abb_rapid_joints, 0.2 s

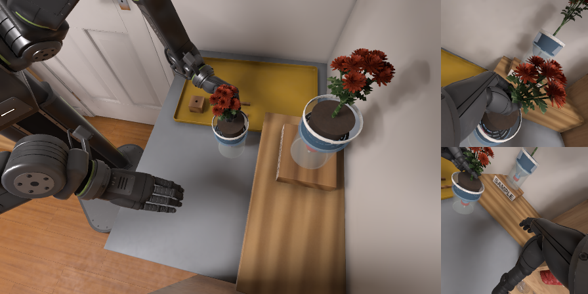R joints 94 -10 -88 68 -105 61 -145, 504 238 226, -3 1 -100, 66 75 -1, 81, tips 13 -28 92, 18 106 93, 3 107 94, -10 107 91, -25 103 73. L joints 143 34 134 121 -49 -64 -83, 446 494 196, 80 -46 -38, -44 -88 15, 0, tips 13 -34 104, 21 -41 105, 5 -41 105, -8 -35 49, -18 -34 45. Torso joints 688. Base. Camera 712 303 680, -39 22 -89, 60 80 -6
T_ROB_R: MoveAbsJ [94.0,-10.2,-88.0,68.4,-105.5,60.8,-144.8], vmax, fine, tool0;
T_ROB_R: g_MoveTo 80.6;
T_ROB_R: Set_thumb [12.5,-27.7,92.3];
T_ROB_R: Set_index [17.8,106.2,93.0];
T_ROB_R: Set_middle [3.2,106.6,94.0];
T_ROB_R: Set_ring [-10.4,107.1,91.1];
T_ROB_R: Set_little [-25.4,102.5,73.2];
T_ROB_L: MoveAbsJ [142.6,34.2,134.5,120.5,-49.2,-64.4,-82.9], vmax, fine, tool0;
T_ROB_L: g_MoveTo 0.0;
T_ROB_L: Set_thumb [12.7,-33.7,104.2];
T_ROB_L: Set_index [20.9,-40.7,105.0];
T_ROB_L: Set_middle [5.1,-41.2,104.7];
T_ROB_L: Set_ring [-8.0,-34.7,49.3];
T_ROB_L: Set_little [-18.4,-34.1,44.6];
Set_torso [687.8];
Set_base [0.0,0.0,0.0];

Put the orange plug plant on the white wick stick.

T_ROB_R: Set_thumb [12.5,-27.9,92.2];
T_ROB_R: Set_index [17.7,106.6,92.9];
T_ROB_R: Set_middle [3.2,106.7,93.9];
T_ROB_R: Set_ring [-10.8,106.6,91.5];
T_ROB_R: Set_little [-25.3,102.7,73.2];
T_ROB_L: MoveAbsJ [140.2,36.0,135.7,119.6,-46.5,-68.3,-88.4], vmax, fine, tool0;
T_ROB_L: Set_thumb [15.0,-39.8,102.2];
T_ROB_L: Set_index [19.4,-37.4,103.7];
T_ROB_L: Set_middle [4.9,-39.3,103.8];
T_ROB_L: Set_ring [-8.1,-34.8,49.2];
T_ROB_L: Set_little [-18.2,-34.2,44.5];
Set_base [-0.1,0.1,0.0];
